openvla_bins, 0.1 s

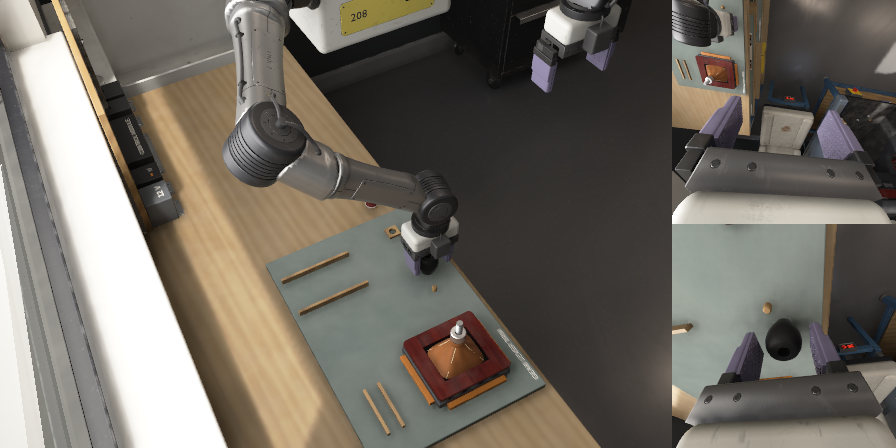R 179 66 1311, 7 65 76, 89 -38 24, 58. L 360 -239 1039, 7 65 76, 90 -37 24, 94. Camera 1096, -7 -65 -75

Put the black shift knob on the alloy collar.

128 130 129 128 128 128 82 128 128 128 128 128 128 255
